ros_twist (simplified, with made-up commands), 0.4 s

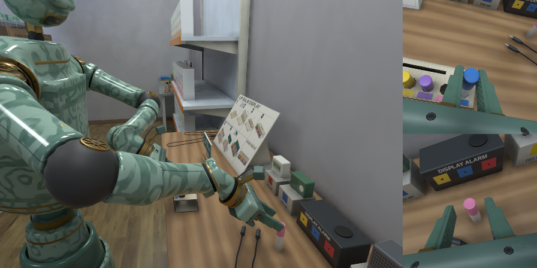R 649 -313 98, 79 -7 -61, -10 -100 -1, 42. L 439 -92 127, 79 -7 -61, -9 -100 0, 19. Base. Camera 383 -779 506, 17 93 -33, 98 -18 -1

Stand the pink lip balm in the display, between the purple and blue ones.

right_twist: {linear: {x: 0.050, y: 0.000, z: -0.072}, angular: {x: 0.00, y: 0.00, z: 0.00}}
right_gripper: {position: 0.042}
left_twist: {linear: {x: 0.002, y: -0.002, z: -0.066}, angular: {x: 0.00, y: 0.00, z: 0.00}}
left_gripper: {position: 0.015}
cmd_vel: {linear: {x: 0.000, y: 0.000}, angular: {z: 0.000}}
